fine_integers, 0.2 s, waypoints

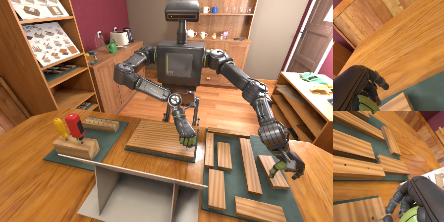R 507 124 833, 19 -3 -98, 69 72 12, 0, tips 18 36 106, 19 53 108, 6 44 66, -10 41 60, -21 40 54. L 582 510 842, -1 0 -100, 16 -99 0, 45, tips 15 -5 124, 15 -88 126, 6 -43 75, -9 -40 66, -22 -39 60. Base. Camera 1055 164 1397, -81 -20 -56, -24 97 0
50708,12382,83285,11136,27300,695,0,1758,3624,10578,1894,5298,10819,645,4376,6628,-958,4095,5974,-2140,4042,5425,58186,51008,84161,-31292,-2576,102,4543,1506,-542,12421,1517,-8838,12552,612,-4333,7458,-949,-4044,6622,-2158,-3939,5995,0,0,0

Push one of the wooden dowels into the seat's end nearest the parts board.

50805,12286,82992,11163,27332,744,0,1833,3932,10428,1986,5061,10686,636,4374,6674,-966,4109,5949,-2082,3957,5492,58188,50954,84105,-31283,-2573,96,4513,1522,-533,12419,1521,-8855,12552,613,-4332,7409,-949,-4043,6580,-2093,-3938,5980,-14,15,0
